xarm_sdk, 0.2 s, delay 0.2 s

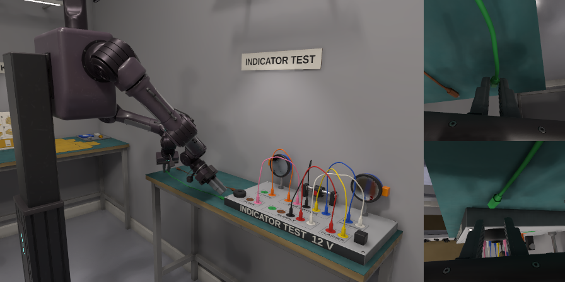R 543 -208 844, 29 -73 -62, 93 37 0, 27. L 534 206 839, 25 49 -83, -90 44 0, 12. Base. Camera -315 -1061 1316, 67 72 -21, 73 -68 1
right.set_servo_cartesian([543.0, -207.9, 843.8, -179.8, 52.0, 112.1])
right.set_gripper_position(205)
left.set_servo_cartesian([533.9, 206.1, 839.0, -179.8, 33.5, -116.1])
left.set_gripper_position(90)
base.move(0.0, 0.0, 0.0)

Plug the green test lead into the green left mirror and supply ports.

right.set_servo_cartesian([543.4, -207.4, 841.5, -179.7, 52.3, 110.4])
left.set_servo_cartesian([534.6, 204.8, 840.2, -180.0, 31.9, -116.9])
left.set_gripper_position(1)
